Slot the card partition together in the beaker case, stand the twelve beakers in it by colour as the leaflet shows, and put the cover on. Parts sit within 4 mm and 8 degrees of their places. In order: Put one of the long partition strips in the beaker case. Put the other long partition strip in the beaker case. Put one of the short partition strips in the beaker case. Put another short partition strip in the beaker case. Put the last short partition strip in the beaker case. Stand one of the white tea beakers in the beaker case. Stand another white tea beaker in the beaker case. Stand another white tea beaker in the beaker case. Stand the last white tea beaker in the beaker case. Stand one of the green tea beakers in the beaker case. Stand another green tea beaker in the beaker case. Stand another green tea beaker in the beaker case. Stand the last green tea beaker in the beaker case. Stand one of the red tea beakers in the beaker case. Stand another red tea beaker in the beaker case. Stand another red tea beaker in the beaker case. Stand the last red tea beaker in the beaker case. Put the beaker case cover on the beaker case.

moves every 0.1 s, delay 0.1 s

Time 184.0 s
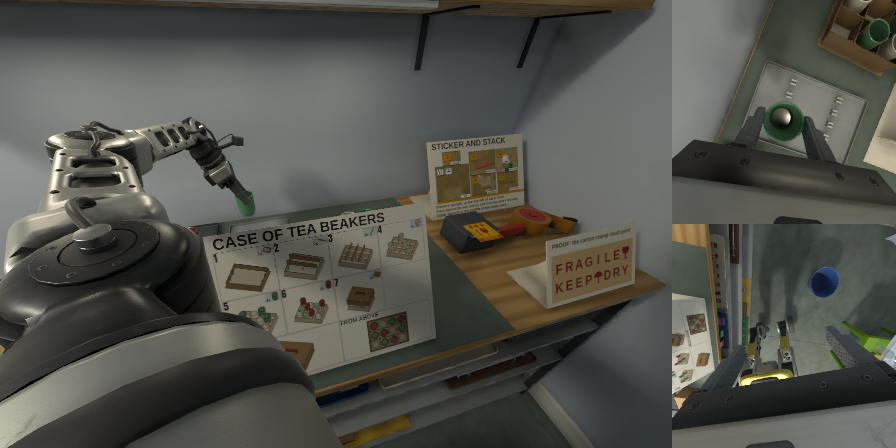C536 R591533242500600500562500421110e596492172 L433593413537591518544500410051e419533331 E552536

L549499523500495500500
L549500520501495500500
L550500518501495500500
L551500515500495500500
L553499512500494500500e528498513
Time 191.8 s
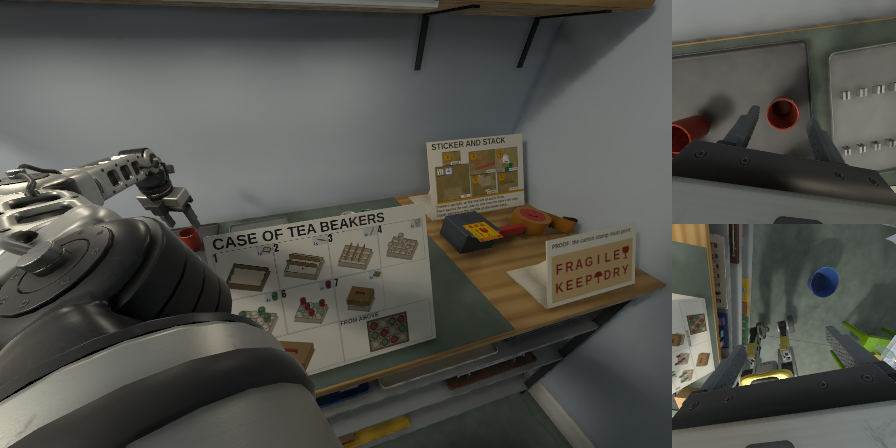C536 R591533242500600500562500421110e596492171 L387608395502598521600500492066e405542315 E552536

hold
L500505500
L500511500
L500516500
L500518501
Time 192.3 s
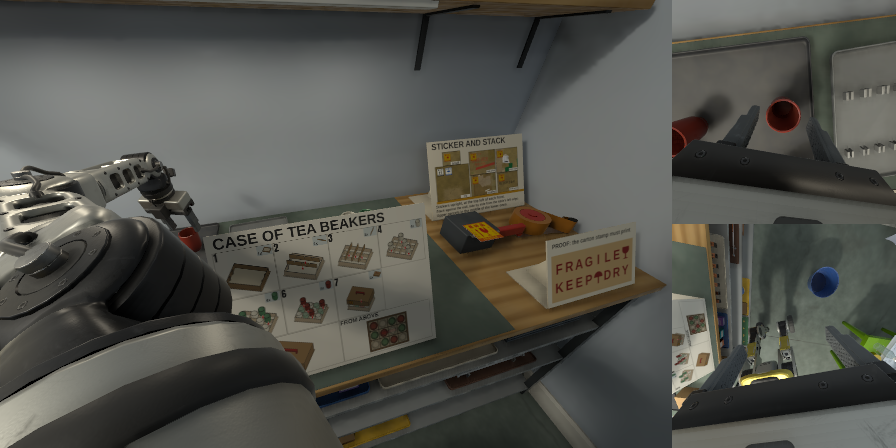C536 R590533242500600500562500421110e596492172 L387611395502598521600500492066e405542315 E552536

L500515500
L500510500
hold
hold
hold
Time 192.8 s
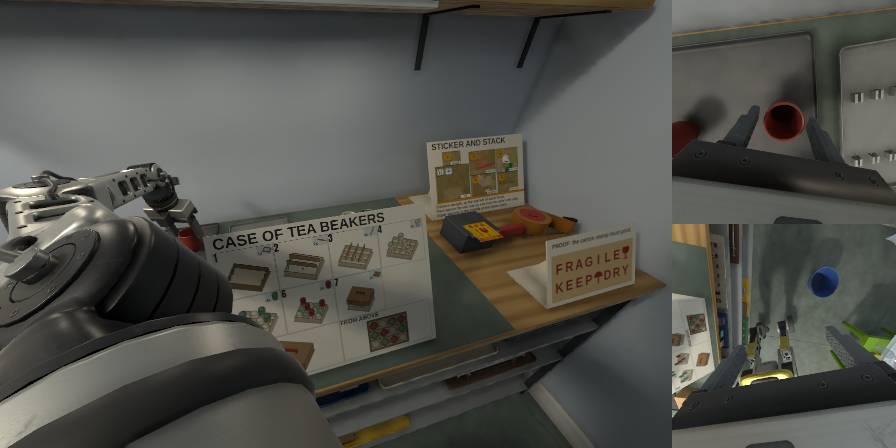C536 R590533242500600500562500421110e596492172 L387616395502598521600500492066e407544317 E552536

L500500500500500500481
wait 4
L500500500500500500495
hold
hold
L500492500
L500481500
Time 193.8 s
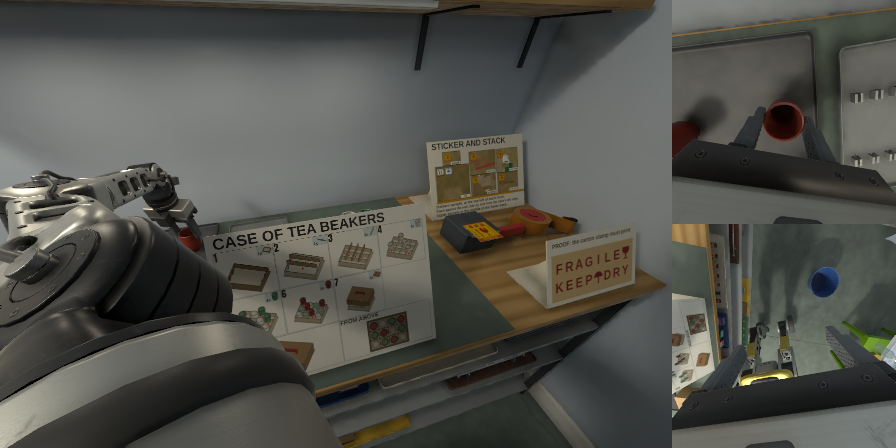C536 R591533242500600500562500421110e596492172 L387616395501598521600500492051e407544317 E552536

L500465500e494490493
L502454500e493488492
L512455499500501500500e493489491
L526464499500502500500e493489490
L541479499500503500500e494492491
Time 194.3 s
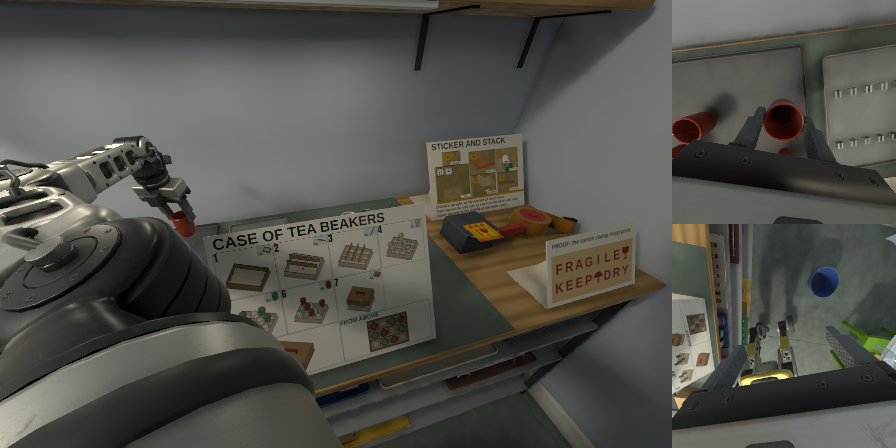C536 R590533242500600500562500421110e596492172 L389599395502598521600500491051e404540313 E552536

L552493498499505500500e497497494
L556499498500505499500e499500498
L556500498500505499500e502500503
L556500498500505500500
L557500498500505500500
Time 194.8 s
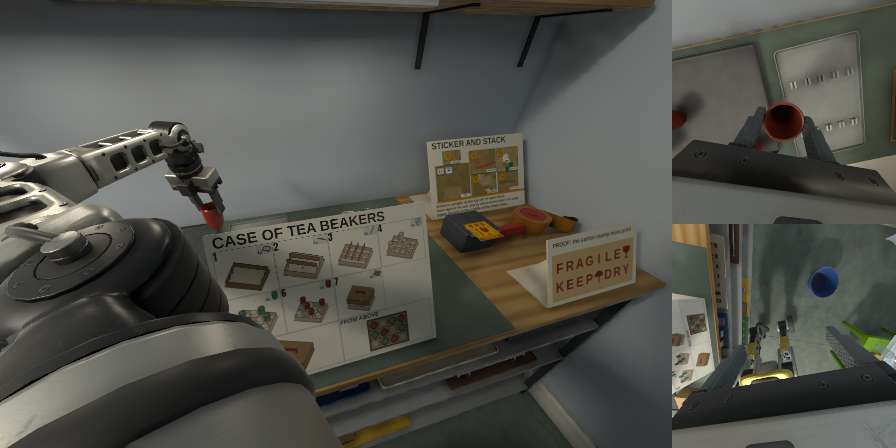C536 R590532242500600500562500421110e596492172 L415593394503598521599500484051e402537311 E552536

L556501498500505500500
L556500498500505499500
L556500498500505499500e513501518
L556500498500505499500
L556499498500505500500
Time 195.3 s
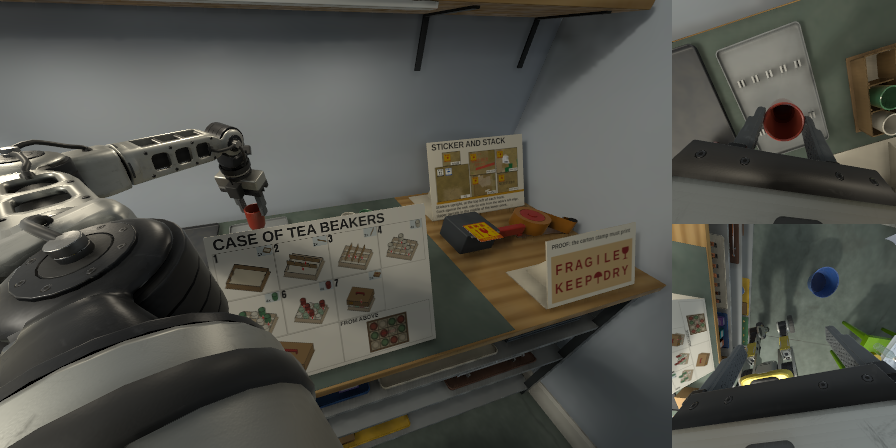C536 R591533242500600500562500421110e596492171 L445594393505598520597500475051e407536319 E552536

L556499498499505500500
L556500498500505500500
L556500498500504500500
L556500498500505500500
L556499498500505499500
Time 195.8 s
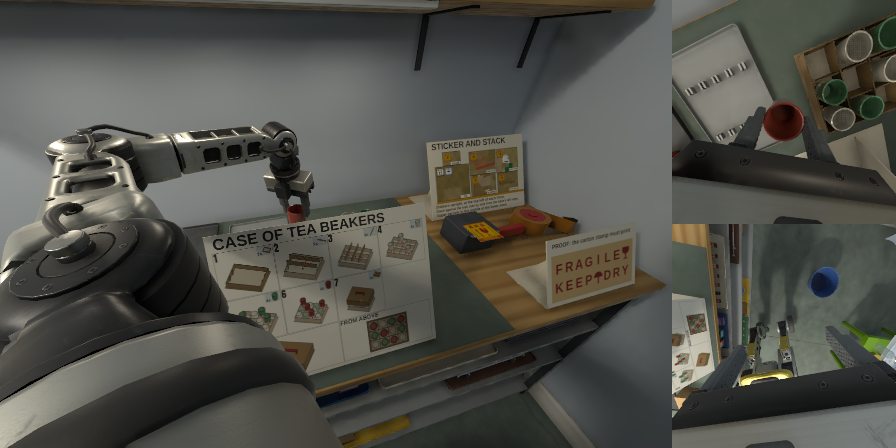C536 R591533242500600500562500421110e596492171 L475594392506598520594501467051e419534332 E552536

L555500498500505499500
L555500498500505500500
L556499498500505500500
Re500500500 L556499498500505500500e543494517
L555500498500505500500
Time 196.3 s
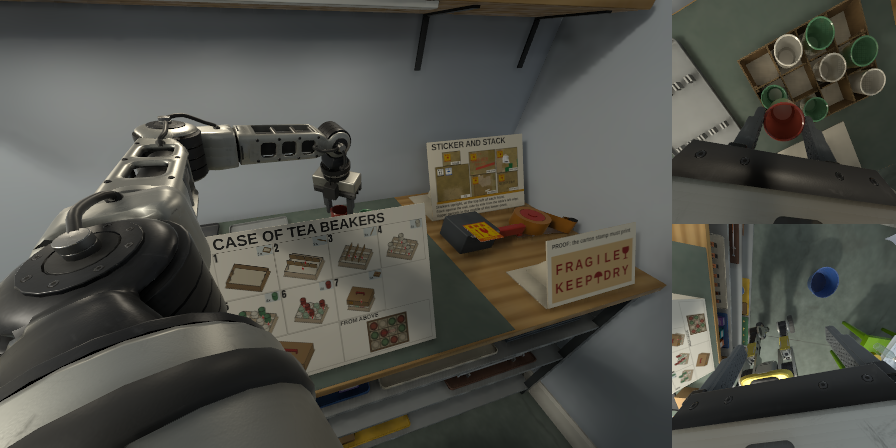C536 R590533242500600500562500421110e596492171 L504593391508598519591500458051e439533343 E552536

L553499499501504499500
L547502498501504499500
L538505498500503500500
L522509499500502500500
L509510500
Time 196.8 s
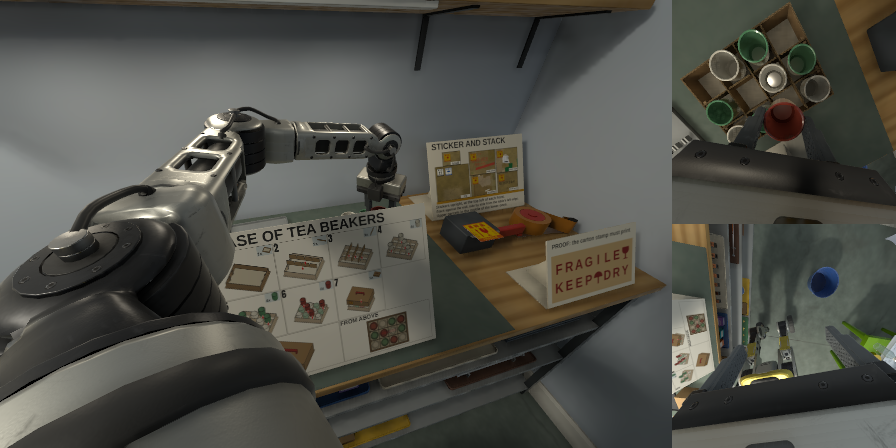C536 R590533242500600500562500421110e596492171 L530595390510598518587500451051e461532349 E552536

L501507500
hold
hold
hold
L499508501
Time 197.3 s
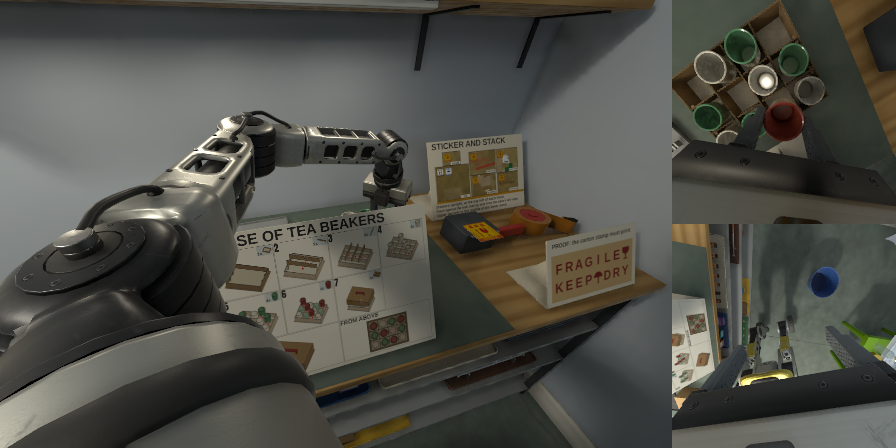C536 R590533242500600500562500421110e596492171 L533598390510598518587500451051e463533349 E552536

L500517501
L500527500
L500531500
L500529500
L500523500
